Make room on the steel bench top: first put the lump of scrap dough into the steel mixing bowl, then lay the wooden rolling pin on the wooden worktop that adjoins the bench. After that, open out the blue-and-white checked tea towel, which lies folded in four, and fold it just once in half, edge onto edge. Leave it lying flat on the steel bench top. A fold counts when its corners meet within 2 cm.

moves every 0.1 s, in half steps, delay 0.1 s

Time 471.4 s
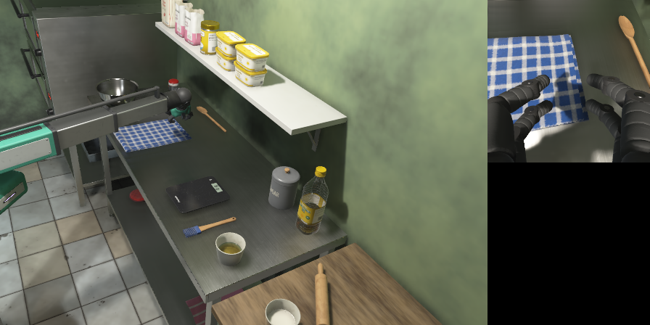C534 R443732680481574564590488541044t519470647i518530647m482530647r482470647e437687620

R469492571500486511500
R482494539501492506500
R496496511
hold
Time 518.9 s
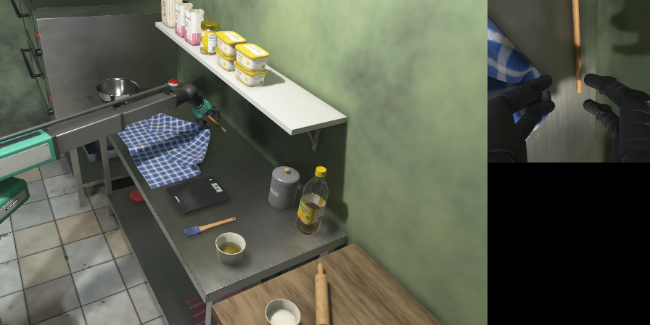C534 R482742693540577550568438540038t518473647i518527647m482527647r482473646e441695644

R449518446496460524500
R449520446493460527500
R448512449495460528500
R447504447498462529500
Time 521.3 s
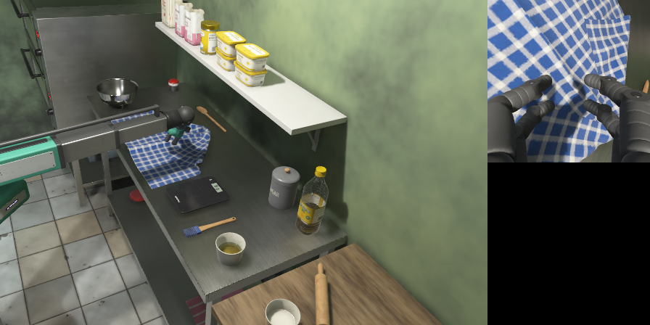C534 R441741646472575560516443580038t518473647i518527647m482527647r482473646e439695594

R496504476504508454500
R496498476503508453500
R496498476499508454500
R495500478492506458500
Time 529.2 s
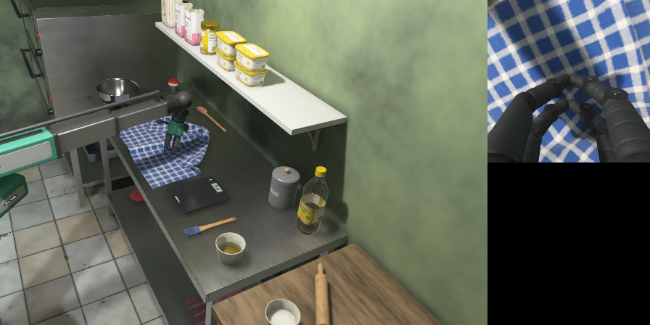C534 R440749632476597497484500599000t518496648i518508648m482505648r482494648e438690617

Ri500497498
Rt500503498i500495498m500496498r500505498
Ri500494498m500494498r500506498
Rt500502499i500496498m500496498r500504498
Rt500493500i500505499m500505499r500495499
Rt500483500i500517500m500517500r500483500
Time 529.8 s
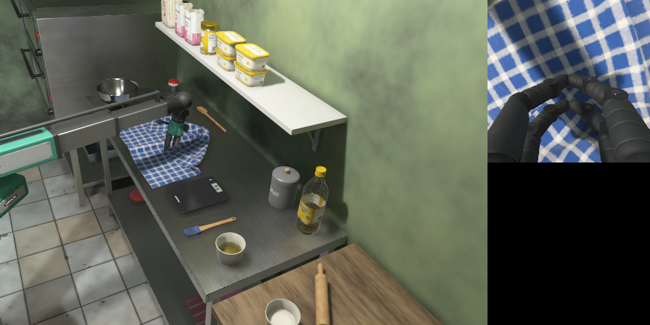C534 R440749632476597497484500599000t518493647i518507647m482506647r482493647e438690617

Rt500481500i500520500m500520500r500480500
hold
hold
hold
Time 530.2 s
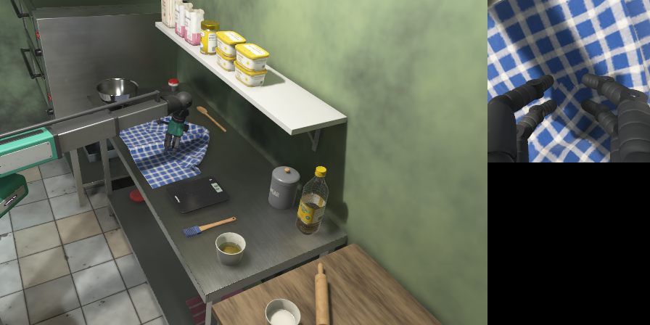C534 R440749632476597497484500599035t518474647i518525647m482525647r482475647e438690617

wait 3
R500502500
R500514500e500514500
R500526500e501526502
R500528500e501528502
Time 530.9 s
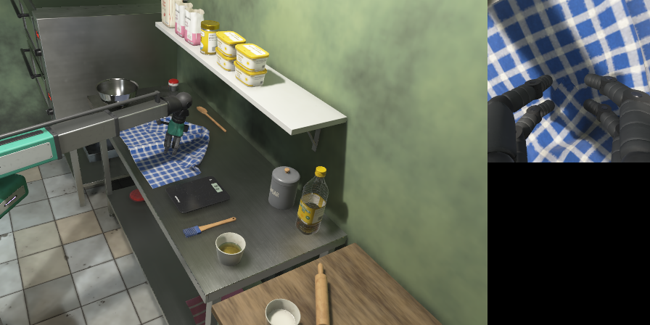C534 R440751632476597497484500599038t518473647i518527647m482527647r482473647e438691617

R500518500e501518502
hold
hold
hold
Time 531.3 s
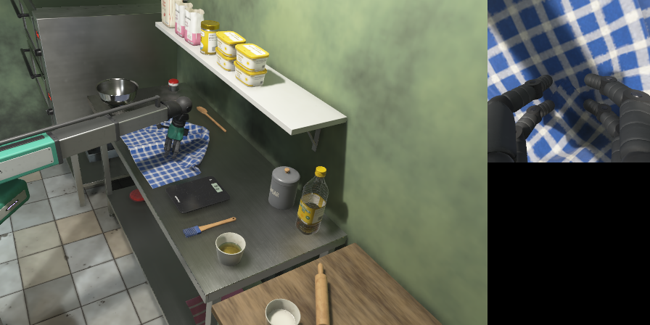C534 R440755632476597497484500599038t518473647i518527647m482527647r482473647e438695617

R503500497500496500500
R504500494500492500500
R503500497
R502500499
hold
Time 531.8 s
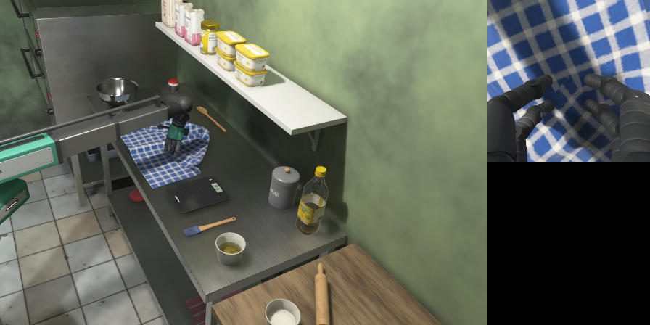C534 R441755631476597496481500598038t518473647i518527647m482527647r482473647e438695616

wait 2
R500506500
R500512500
R500512500
hold
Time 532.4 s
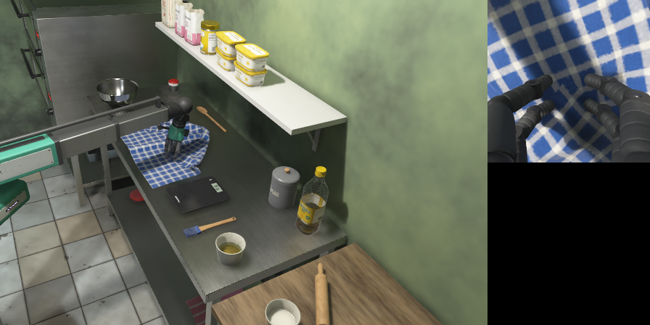C534 R441756631476597496481500598038t518473647i518527647m482527647r482473647e438696616

hold
Rt500503500i500497500m500498501r500501501
Rt500511500i500489500m500490501r500510501
Rt500513500i500488500m500489501r500511501
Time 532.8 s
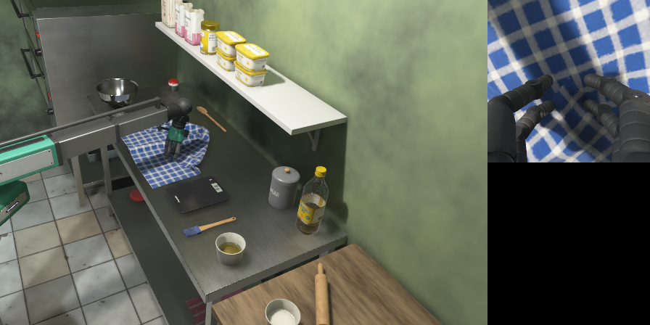C534 R441756631476597496481499598034t518475647i518525647m482526646r482474646e438697616

Rt500508500i500489500m500488500r500511500
Rt500505500i500494500m500501500r500505500
Rr500504500
Ri500498500r500504501
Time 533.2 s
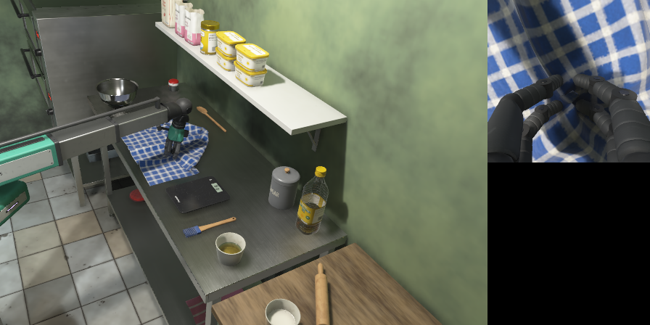C534 R441756631476597496481500598011t518487647i518513647m482517646r482484646e438697616

Rm500501501r500501501
Rt500504498i500494498m500495499r500503499
hold
hold
Ri500498499
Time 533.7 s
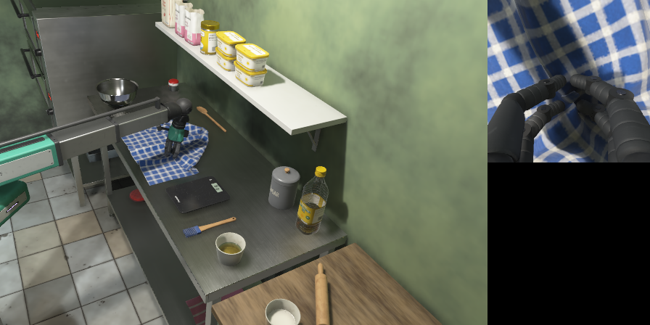C534 R441757631476597496481500598002t518491645i518509646m482517645r482487645e438697616

Rt500497501i500504501m500502501r500499501
Rm500498502r500501502
Rr500501501
Rt500499501i500502501m500497501
Ri500499500m500499500
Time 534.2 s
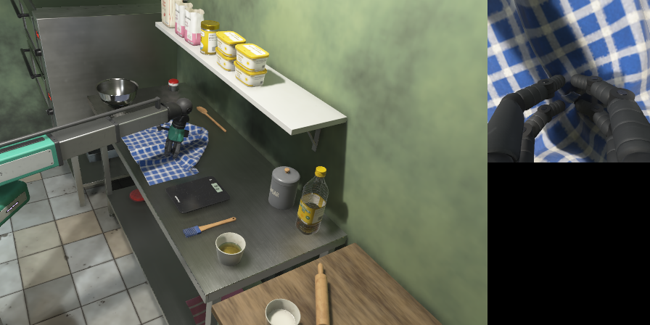C534 R441756631476597496481499598007t518489646i518511646m482516646r482487646e438697616

R500498500t500503499i500495499m500496499r500505499
Rm500495499
Rt500503499
Rt500498501i500504501m500498501r500499501
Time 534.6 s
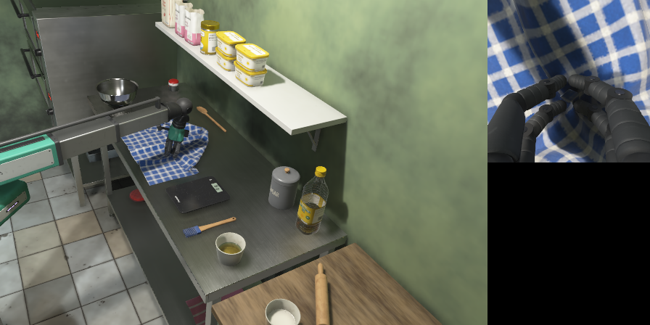C534 R441756631476597496481500598001t518491645i518507645m482513646r482490646e438696616

Rt500497501m500499501
Rm500499501r500497501
hold
Rt500501500i500499500m500498500r500501500
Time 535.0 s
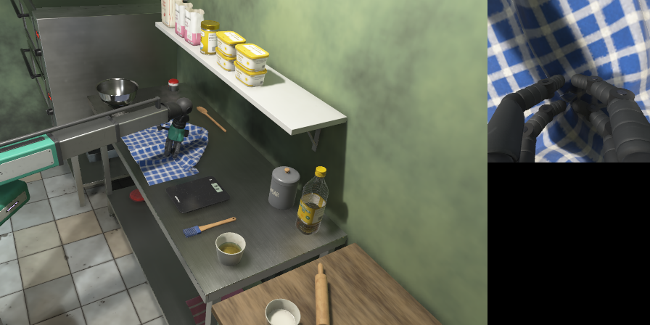C534 R441756631476597496481499598007t518488646i518511646m482512647r482488647e438696616

Rt500505500i500495500m500495500r500505500
Rm500495500
Rt500505500i500495500m500494500r500506500
Rt500505500i500495500m500494499r500506499
Rt500505500i500495500m500499499r500502499
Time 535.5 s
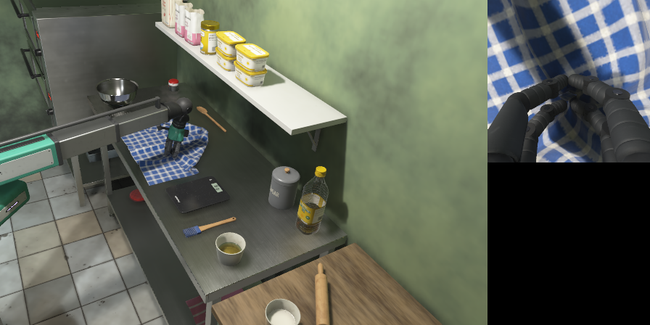C534 R441756631476597496481499598000t518493647i518507647m482509648r482490648e438696616

Rt500506499i500493499m500499499
Rt500504498i500494497m500493498r500507498
Rr500507498
Ri500494497
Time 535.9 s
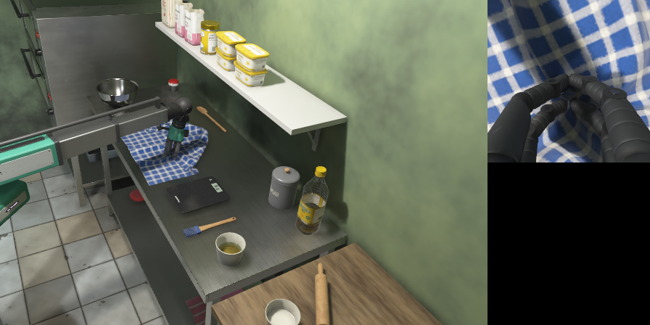C534 R441756631476597496481500598000t518495648i518507648m482509647r482491647e438696616

hold
R501494502e501494502
R501480502e501480502
R500468500e500468500
R499464498e500466500
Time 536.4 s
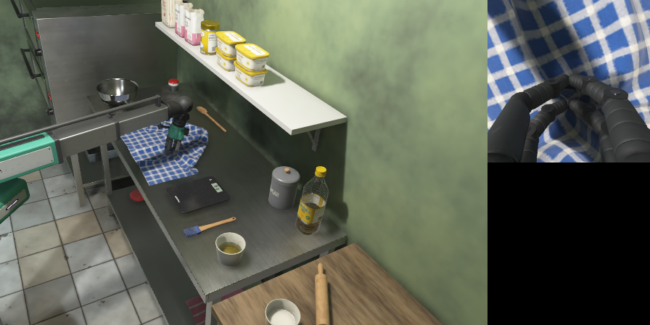C534 R441753631476597496481500598000t518494647i518507648m482508647r482491647e438695616

R500476500e500476500
hold
hold
hold
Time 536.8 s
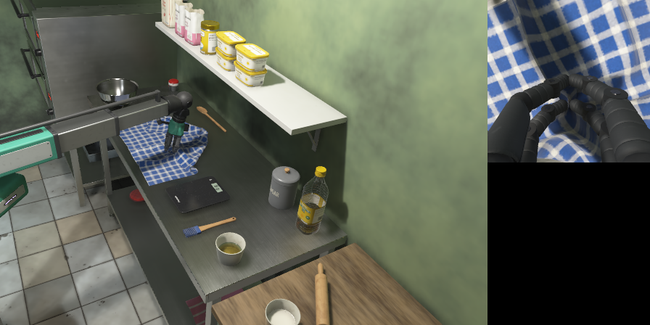C534 R441749631476597496481500598000t518494647i518507648m482508648r482491647e438689616

hold
R510496498506502508500
R519490498510504517500t500507497i500490496m500490496r500510496
R527486497513506523500i500489495m500489495r500511495
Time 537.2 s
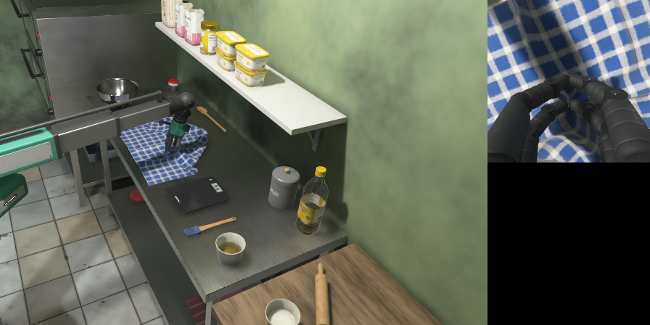C534 R442748631472596499482496598000t518494647i518507648m482508648r482491647e440690615

R527480497516506526500
R527476497517506527500t500507497i500489495r500511495
R528472498514506526500
R525472497513506525500
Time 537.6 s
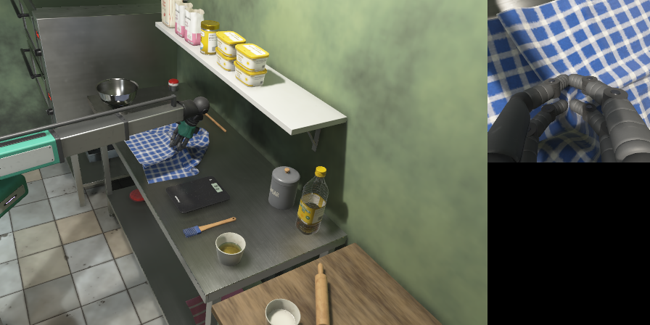C534 R448744631454588511489482598000t518495647i518506647m482508647r482491647e455690609

R523474496512504521500
R513482499508502512500
hold
hold
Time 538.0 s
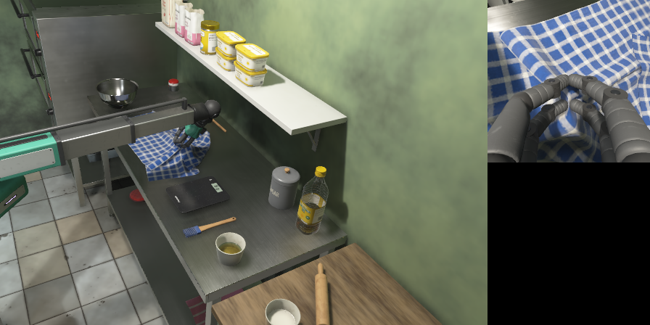C534 R451739631443580518494474596000t518495647i518506647m482508647r482491647e466690605

R499500498500500500500
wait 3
R491514500493498490500
R480526500489496481500
R472528502487494475500
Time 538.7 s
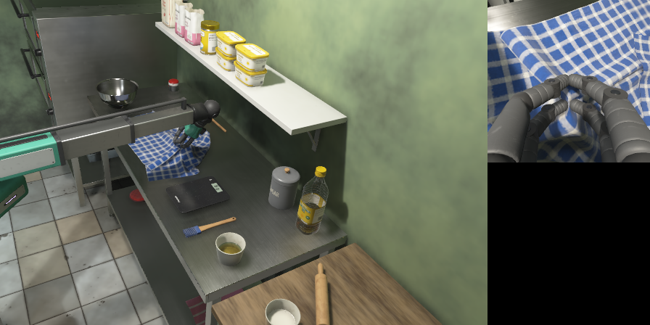C534 R450740631446582516493476597000t518495647i518506647m482508647r482491647e464690605

R472528502486494474500
R474524501484494474500
R472520502484494474500
R474518501487496475500
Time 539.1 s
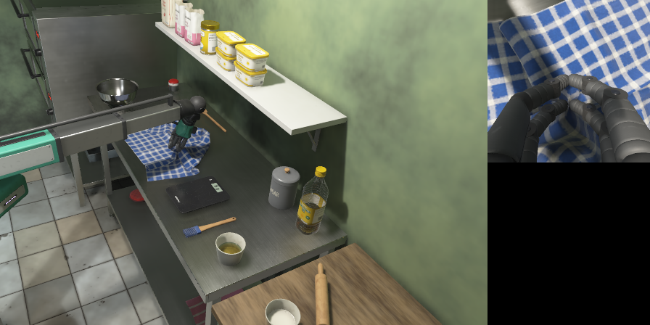C534 R445746630462592505485489598000t518495647i518506647m482508647r482491647e450690611

R478512499488496479500
R488506499492496488500
hold
hold
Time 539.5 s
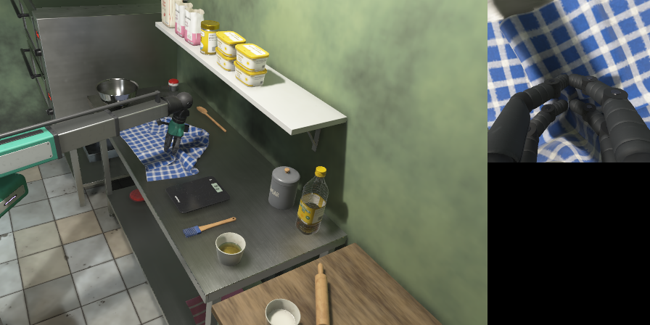C534 R441749630476597496481500598000t518495647i518506647m482508647r482491647e438690615

hold
hold
R500510500e500510500
R500522500e500522500
R500528500e500528500
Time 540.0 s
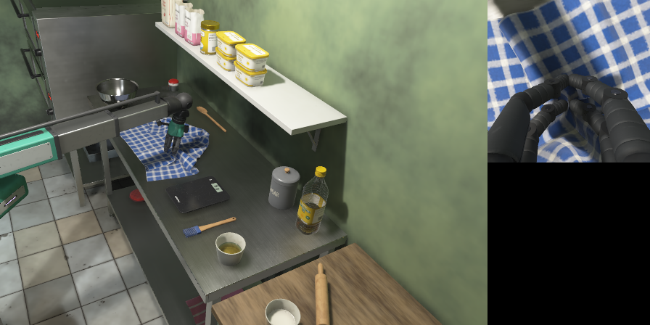C534 R441751630476597495480500598000t518495647i518506647m482508647r482491647e438690615

R500524500e500522500
hold
hold
hold
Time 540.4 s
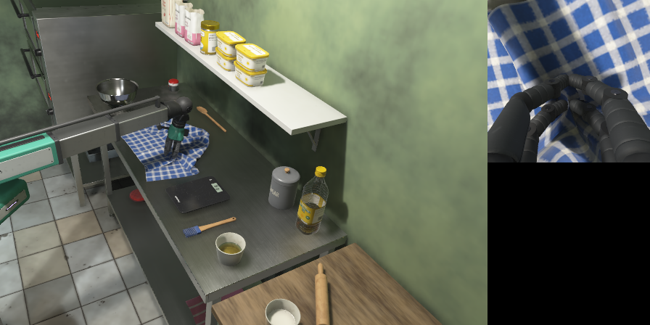C534 R441755630476597495480500598000t518495647i518506647m482508647r482491647e438695615

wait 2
Rt500506497i500490496m500491496r500510496
Rt500497499i500501498m500500498r500501498
Rt500484499i500514499m500513499r500488499
Rt500482500i500520500m500519500r500482500
Rt500484500m500517500r500483500
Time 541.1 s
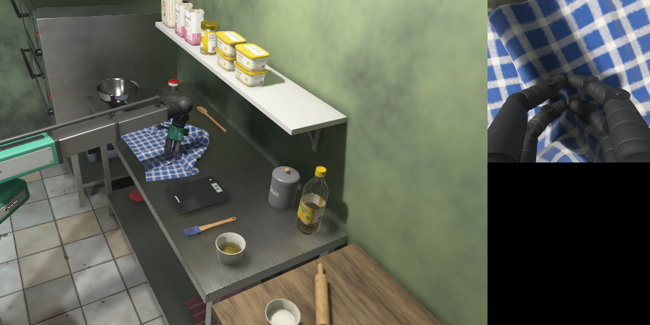C534 R441754630476597495480500598004t518489646i518509646m482511646r482489646e438695615

Ri500510500r500490500
Rt500496500r500496500
Rm500501500
hold
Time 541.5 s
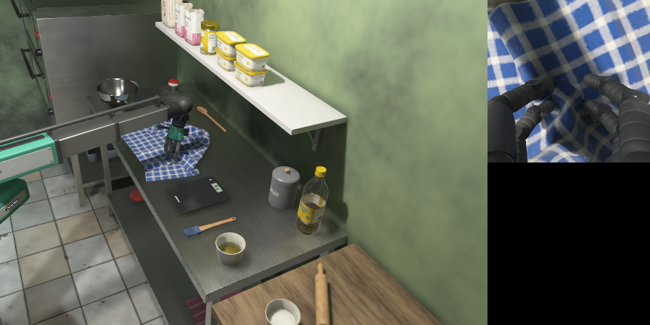C534 R441754630476597495480500598037t518473647i518526647m482527646r482473646e438695615

hold
R500502496514506496500
R500502491527510492500
R500498485533510491500
R501492487536512492500
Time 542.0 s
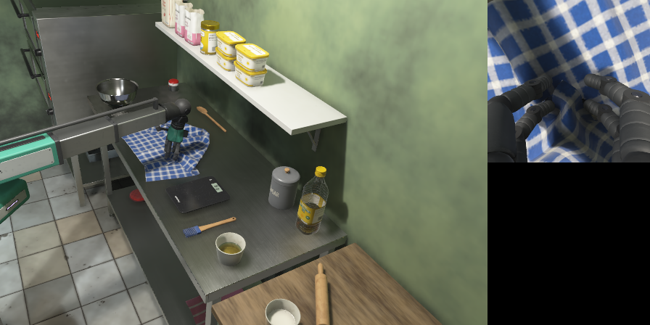C534 R441755629479598506484490598038t518473647i518527647m482527646r482473646e436695608

R502486486538512492500
R502480486538512492500
R501472487539512493500
R502466486539512493500
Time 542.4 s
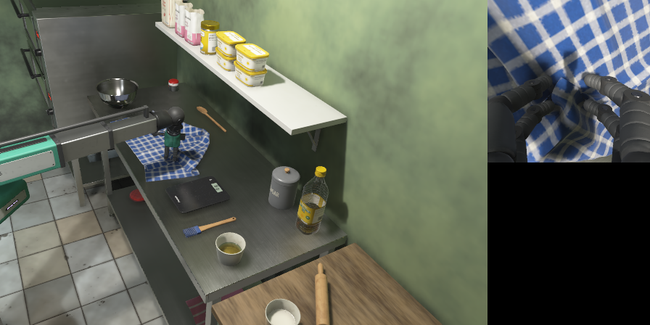C534 R442752627486593535491464593038t518473647i518527647m482527646r482473646e431695590

R502460486539512493500
R502458486539512493500
R501458488535510495500
R500462491530508498500
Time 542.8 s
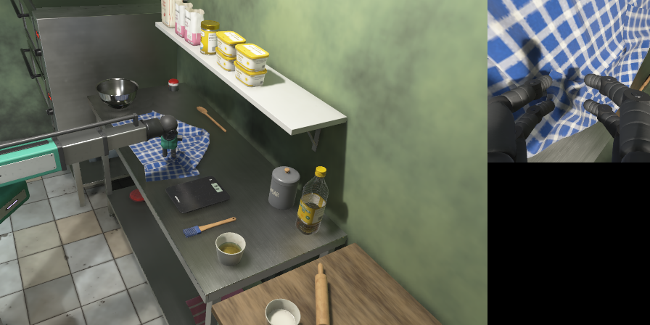C534 R442743625495579562497438578038t518473647i518527647m482527646r482473646e425695572

R500476496517504499500
hold
hold
hold
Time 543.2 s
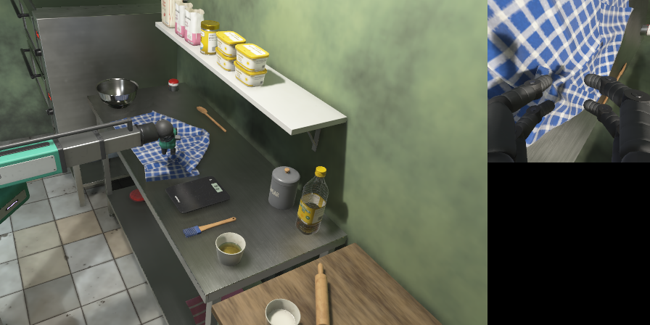C534 R443737624499569572499428569038t518473647i518527647m482527646r482473646e423695565

R492504468495500509500
R486508436492502517500
R481510419490502522500
R478512413489502525500
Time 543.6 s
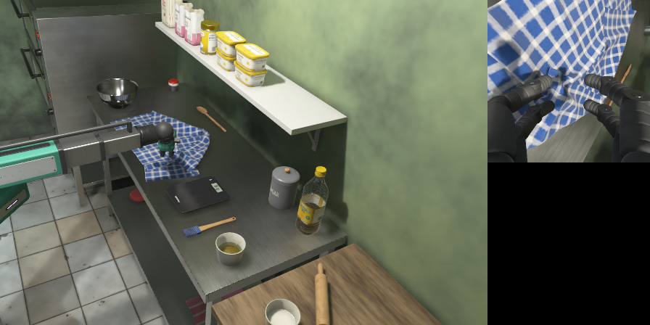C534 R441738617495571570504430571038t518473647i518527647m482527646r482473646e423695560

R479510411489502525500
R482508412489502525500
R484508422490502522500
R486506436490502518500
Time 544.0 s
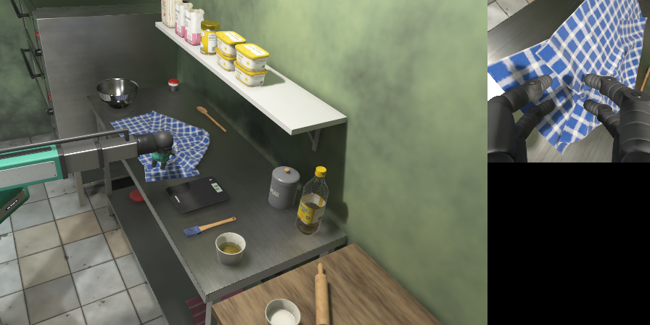C534 R436740597482574564518438576038t518473647i518527647m482527646r482473646e425695546

R491504465493500510500
R498502490
hold
hold
